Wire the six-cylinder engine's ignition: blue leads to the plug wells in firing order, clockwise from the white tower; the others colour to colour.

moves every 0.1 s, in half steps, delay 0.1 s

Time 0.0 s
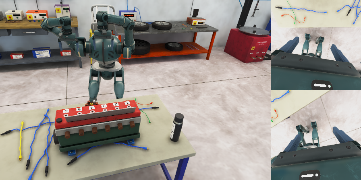C533 R381637588501600500400501495110e327603637 L450622567500600500400500495110e489591626

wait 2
L496504499501500501500
L490510499503498503500
L486516498505498507500
L480522498506496508500
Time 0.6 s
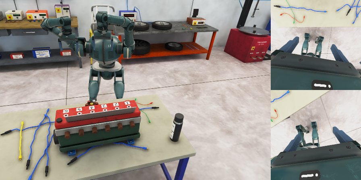C533 R381637588501600500400501495110e327603637 L448624567498600502400498495110e489592625

L473528497509494511500
L463536499511494512500e504518474
L459540501514492515500e508522470
L456544504518490516500e507526468
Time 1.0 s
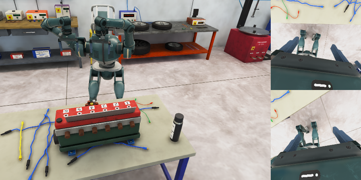C533 R381637588501600500400501495110e327603637 L441631567489599510401490490110e489596620

L449546505519488517500e505530467
L442548510522486520500e507534463
L438546515525484523500e508536461
L434546519531482522500e509542460
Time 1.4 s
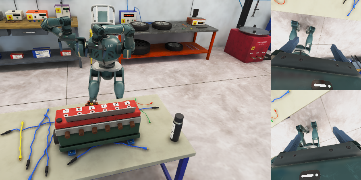C533 R381637588501600500400501495110e327603637 L429641569474594523405479477110e490602613

L432544522535480524500e509548457
L429540528540478525500e510554456
L429532531545476525500e511560458
L430524533549474523500e509564457
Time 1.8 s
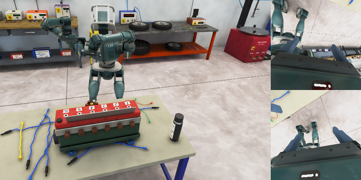C533 R381637588501600500400501495110e327603637 L415649574455578542414474456110e492613604

L430516533556474521500e509570460
L432504533562474521500e512578463
L438494530569472519500e512582465
L446484524573472517500e514586470
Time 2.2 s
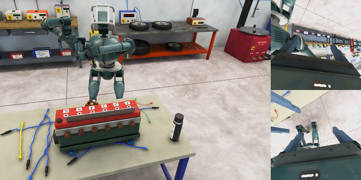C533 R381637588501600500400501495110e327603637 L401651581436548560428488432110e494629596

L454476518580474516500e511588473
L464468508584478514500e512596478
L473464497590482514500e513604485
L484466491594488512500e511606491
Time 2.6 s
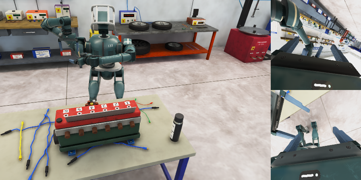C533 R381637588501600500400501495110e327603637 L393645583423503563439526425110e496648592

L492478485600494512500e511606499
L499490483604500510500e506614505
L502502480607506510500
L504510469608508511500
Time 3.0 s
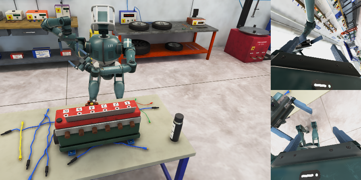C533 R381637588501600500400501495110e327603637 L392642580423456546437567461110e498671593

L501520442612502510500
L497528411608490503500
L493540400593480492500
L492554404580478483500
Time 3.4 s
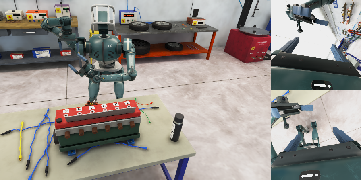C533 R381637588501600500400501495110e327603637 L391648564423436499436576513110e499690599

L491568417571482475500e512536519
L489580431565486470500e512522514
L490586448556488465500e511518512
L491590465550492459500
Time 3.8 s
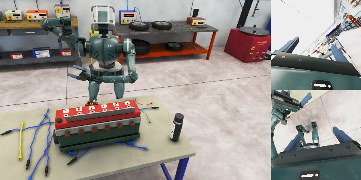C533 R381637588501600500400501495110e327603637 L389664549415462465449575543110e502696603

L493592481543498455500
L500592494540502453500e511500502
L505590510537506453500e511500502
L511590526537512453500e509502502
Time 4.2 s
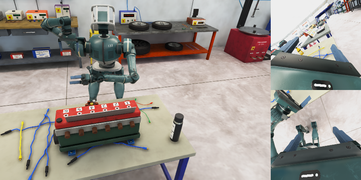C533 R381637588501600500400501495110e327603637 L389682548408503460474571565110e504697604

L515588540537516453500e508498500
L516588554543520455500e506494497
L512590570556520456500e497486492
L507596587575516452500e485470481
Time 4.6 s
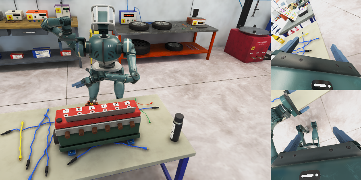C533 R381637588501600500400501495110e327603637 L392701559412542480504550586110e505696603

L505598599589508446500e473454470
L512590594592496443500e467448468
L524574581585484442500e464448471
L533558568573478440500e466448475
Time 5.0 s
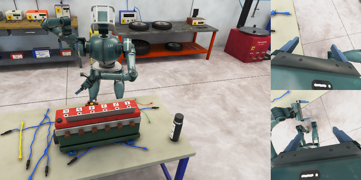C533 R381637588501600500400500495110e327603637 L395719578435574516510487599110e499687598

L540544557565474437500e463450478
L546532547558472436500e466448481
L550520540549470437500e471450485
L554512533541470437500e471454487
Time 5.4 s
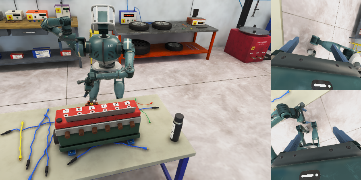C533 R381637588501600500400500495110e327603637 L404726588466585541476450583110e492676594

L552502526534468439500e470456489
L551494519529468440500e473456492
L549488514524470444500e474460493
L546484509520472445500e474464496
